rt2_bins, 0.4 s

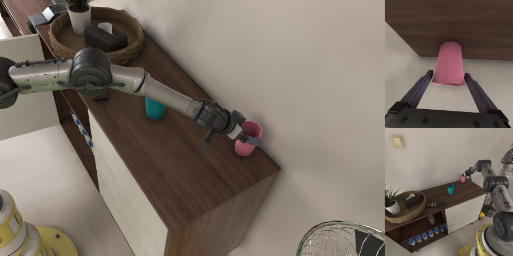R 742 -300 369, 78 -8 -62, 10 99 0, 80. Camera 132 -703 1089, 47 51 -72, 81 -57 13

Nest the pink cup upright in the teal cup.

0 129 128 128 128 128 128 19
